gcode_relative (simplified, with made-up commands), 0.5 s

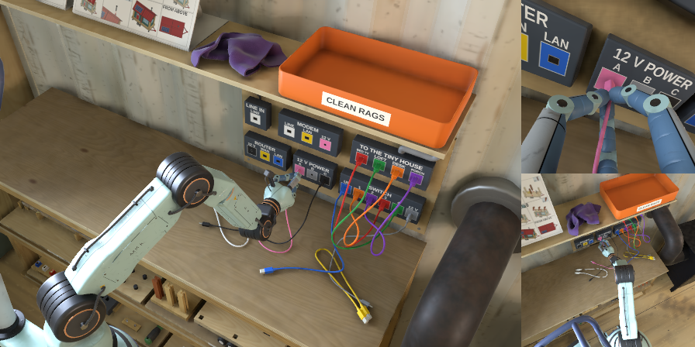R 707 -175 139, 99 5 -10, 3 -99 -12, 1, tips 0 -6 145, 9 4 146, -8 3 147. Base. Camera -349 -690 1298, 61 37 -70, 51 -86 0

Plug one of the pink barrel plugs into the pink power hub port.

G91 G1 X-38.6 Y0.7 Z6.4 A0.0 B0.0 C0.0 S32.1
M100 (thumb) 0.0 -30.1 10.6
M100 (index) 32.4 18.9 16.5
M100 (middle) -33.6 19.6 17.4
